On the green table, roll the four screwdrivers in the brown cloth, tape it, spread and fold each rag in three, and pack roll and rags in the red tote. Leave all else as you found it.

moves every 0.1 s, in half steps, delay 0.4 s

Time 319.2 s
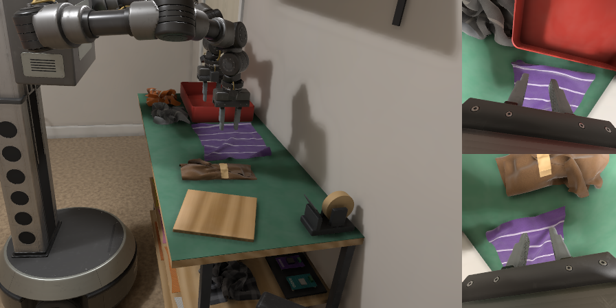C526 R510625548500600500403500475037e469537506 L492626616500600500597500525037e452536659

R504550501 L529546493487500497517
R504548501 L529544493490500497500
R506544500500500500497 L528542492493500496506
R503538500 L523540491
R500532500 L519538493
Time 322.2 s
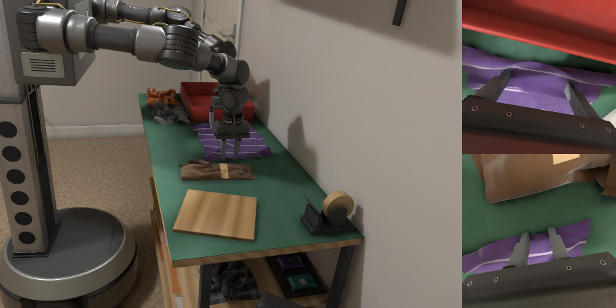C526 R512653548500600501403500474034e471556511 L508652610505598483597500525099e454561651

L489468504503500500487
L485470506506500500500
L478472508510500503469
L474470506515500504500
L471470507515500504465
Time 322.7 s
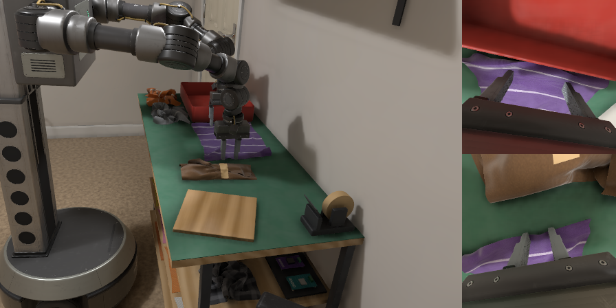C526 R512653548500600500403500474034e471556511 L506649614504598483597500525089e454556656

L469470508516500506500
L473474511515500504500
L482484506510500503500
L492494504
hold
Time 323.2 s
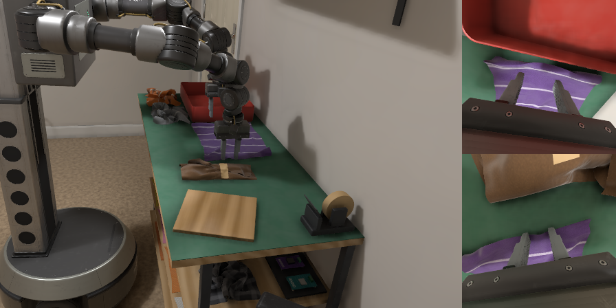C526 R512653548500600500403500474034e471556511 L500640616503600493597499525046e454549657

hold
L519516496490500497526
L537530490481500494540
L543538489478500495540
L540538490478500495540
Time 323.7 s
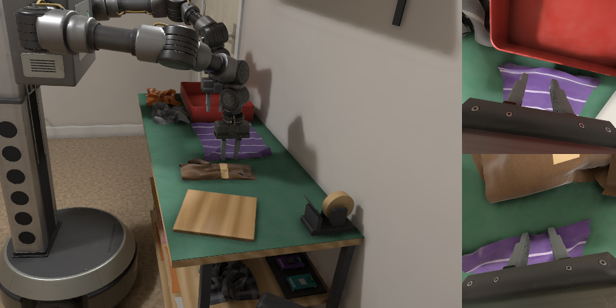C526 R512653548500600500403500474034e471556511 L496637617500600500597500526040e454545656

L535536490485500496534
L528536492494500498523
L518532491
L511526493
L505518497
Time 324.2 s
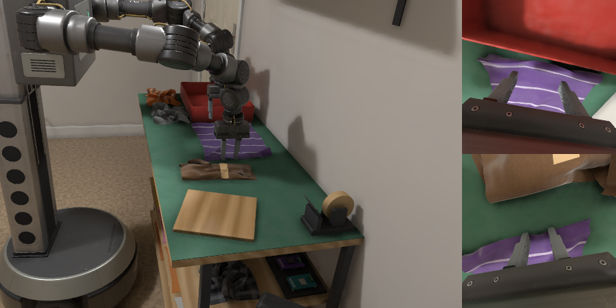C526 R512653548500600500403500474034e471556511 L504644615503599486597500525081e454553658

L503514497
L502510491498500499500
L504504485496500499500
L505504478494500498500
L507504477494500498500
